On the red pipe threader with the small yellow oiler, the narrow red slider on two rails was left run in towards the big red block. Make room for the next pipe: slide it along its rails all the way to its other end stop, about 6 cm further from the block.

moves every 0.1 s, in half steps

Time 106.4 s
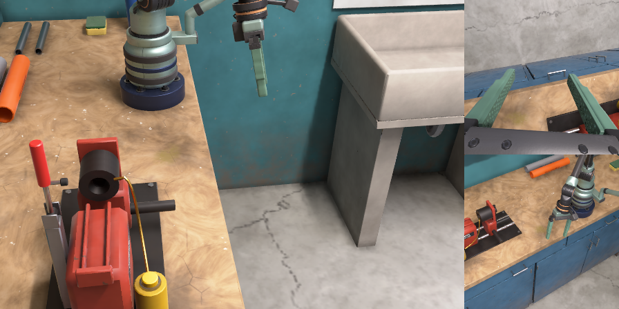C535 R517636508519596478494479402080

hold
R495500494
R488502487499498501491
R475504472497496503500
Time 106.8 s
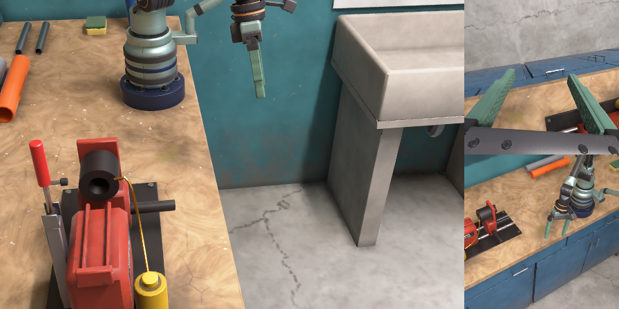C535 R515637506519596478495479402077

R456504453493494504484
R440508438491496505500
R432512429493498507493
R427514423493498507500
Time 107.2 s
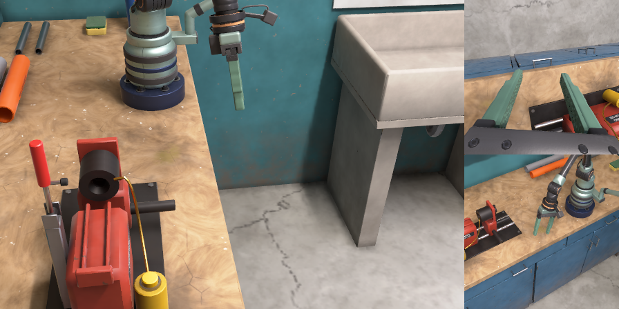C535 R503639493516595473498473404057

R421518423493498507500
R421524423493496507500
R422528425494496508500
R422532427494494508500
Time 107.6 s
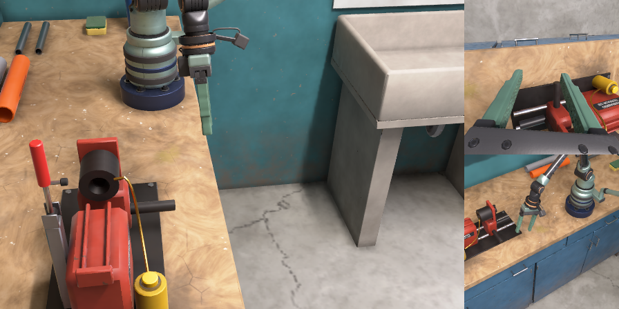C535 R488644477511594469503469405057

R422538430492494509500
R426544435492492509500
R431548441494492508500
R441548451494492508500
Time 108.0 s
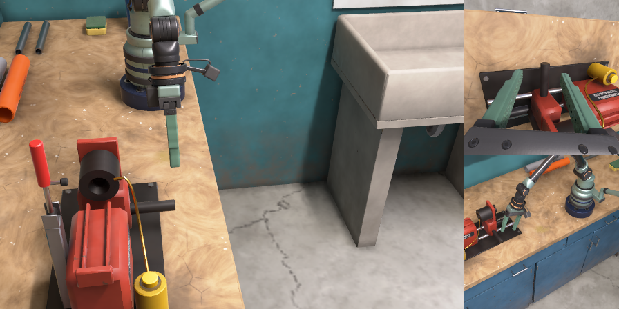C535 R474654463507594466510465407057

R454544463495492507500
R467532475497494505500
R478522485
R488512492499498501500
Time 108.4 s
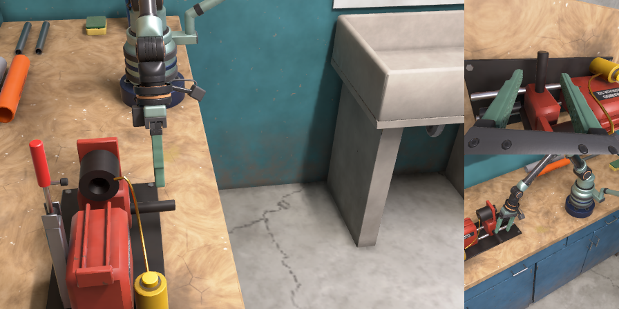C535 R468660459506593464515464408057

hold
hold
hold
R501522492
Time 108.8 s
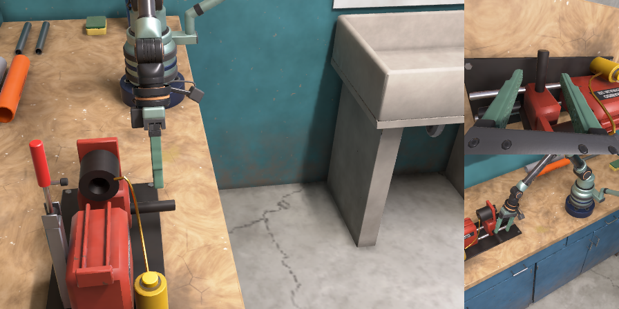C535 R467661458506593464515464408057

R502546482
R503562476
R502564475
R501550480
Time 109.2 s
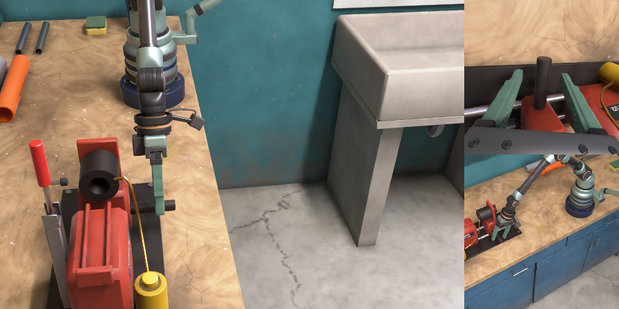C535 R468674453506593465515464408057

R501530489
R500514494
hold
hold
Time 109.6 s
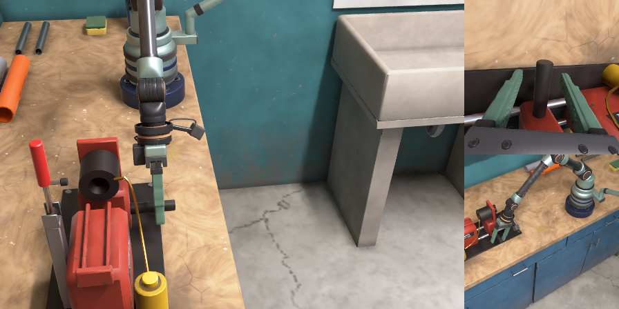C535 R468677452506593464515464408057

R500500500500500500460
R500500500500500500460
R500500500500500500460
R500500503500500500479
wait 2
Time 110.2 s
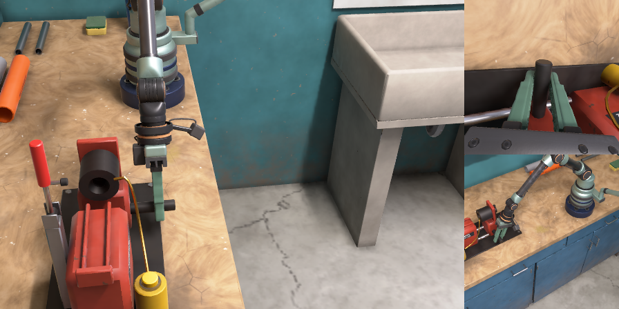C535 R468677452506593464515464408021

R499500511
R497500521
R497500532
R495500539
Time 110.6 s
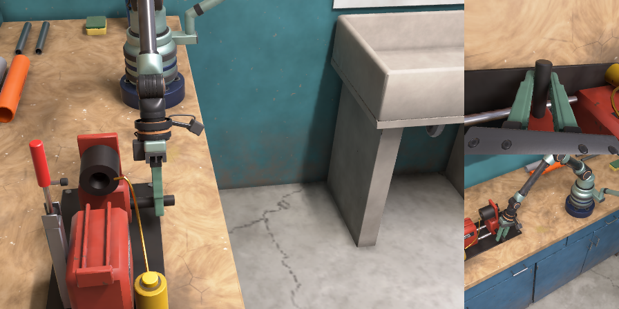C535 R467677456506593464515463408021

R495500545
R495500545
R496500538
R498500531
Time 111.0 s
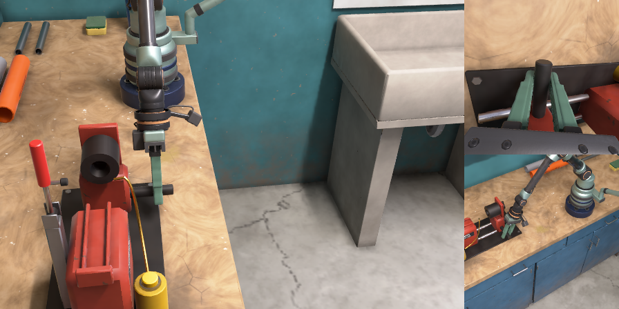C535 R466677464506593463515463408021

R498500525
R499500520
R500500516
R501500513
R500500516
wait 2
R501500513503500500529
hold
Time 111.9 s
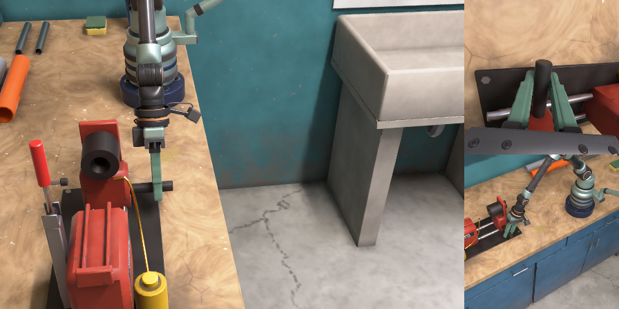C535 R466677466506593463515463408021

R501500510
R502496506
R502484509
R502466517
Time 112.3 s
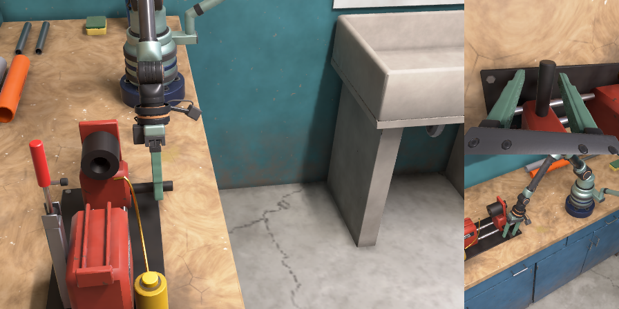C535 R466675469506593464515464408050

R506440524499500499500
R511422530
R519418534501500499500
R527422530501500499500
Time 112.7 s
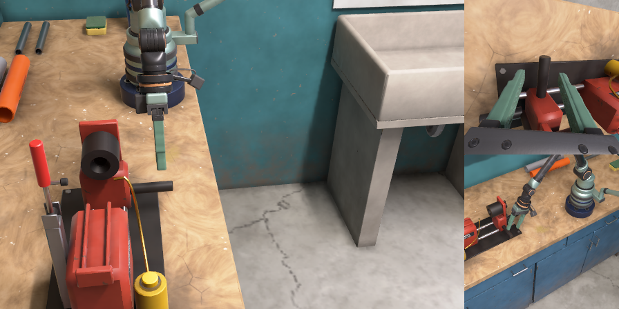C535 R467662474507593463515463408050

R526442523501498499500
R520464514501500499500
R512484508501500499500
R504494502
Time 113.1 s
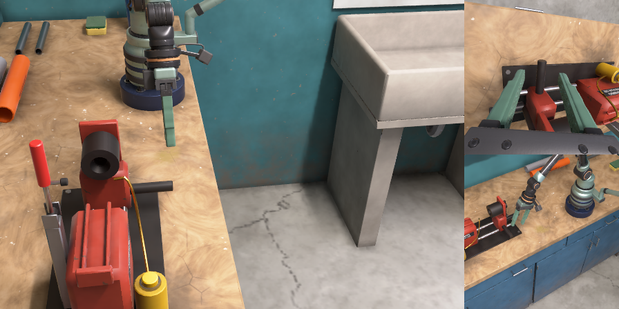C535 R472651478508593464515463408050

hold
hold
hold
hold
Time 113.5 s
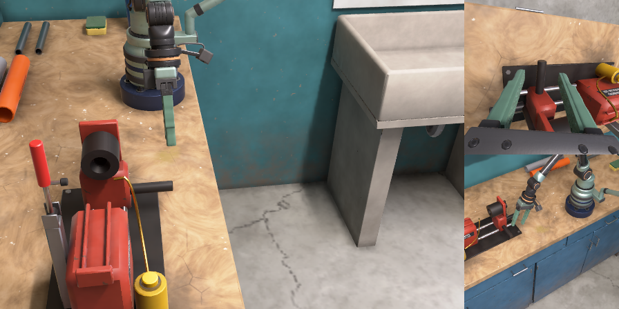C535 R472651478508593464515464408050

hold
hold
hold
hold
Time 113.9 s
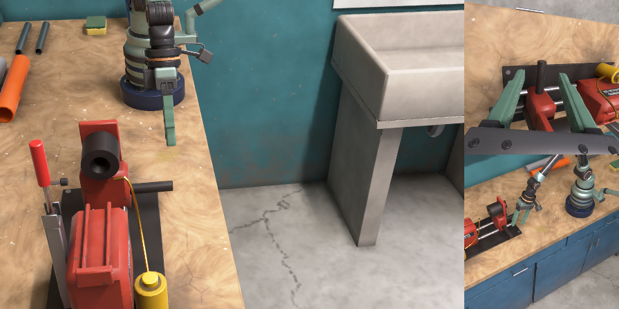C535 R472651478508593464515464408050

done
